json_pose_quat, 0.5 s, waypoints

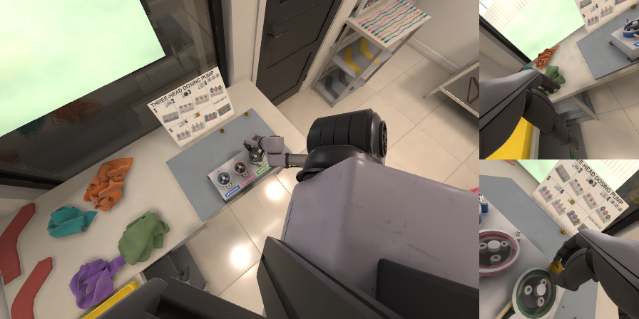R 227 -383 914, -1 1 -100, 92 -39 -1, 19, tips 15 30 124, 22 65 125, 5 62 124, -12 43 56, -28 40 51. L 249 239 1022, 0 0 -100, -94 34 0, 96, tips 15 12 123, 26 -105 124, 5 -106 125, -16 -106 122, -40 -102 103. Base. Camera 177 -49 1732, 10 -30 -95, -94 -33 0
{"right": {"position": [0.227, -0.383, 0.914], "rotation": [0.005, -0.834, -0.551, 0.001], "gripper": 0.019, "thumb": [0.015, 0.030, 0.124], "index": [0.022, 0.065, 0.125], "middle": [0.005, 0.062, 0.124], "ring": [-0.012, 0.043, 0.056], "little": [-0.028, 0.040, 0.051]}, "left": {"position": [0.249, 0.239, 1.022], "rotation": [0.000, -0.574, 0.819, 0.002], "gripper": 0.096, "thumb": [0.015, 0.012, 0.123], "index": [0.026, -0.105, 0.124], "middle": [0.005, -0.106, 0.125], "ring": [-0.016, -0.106, 0.122], "little": [-0.040, -0.102, 0.103]}, "base": [0.000, 0.000, 0.000]}

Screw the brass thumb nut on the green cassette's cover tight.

{"right": {"position": [0.229, -0.381, 0.915], "rotation": [0.003, -1.000, -0.006, 0.002], "gripper": 0.004, "thumb": [0.018, 0.039, 0.122], "index": [0.021, 0.059, 0.124], "middle": [0.005, 0.059, 0.123], "ring": [-0.012, 0.042, 0.056], "little": [-0.027, 0.039, 0.052]}, "left": {"position": [0.250, 0.240, 1.022]}}
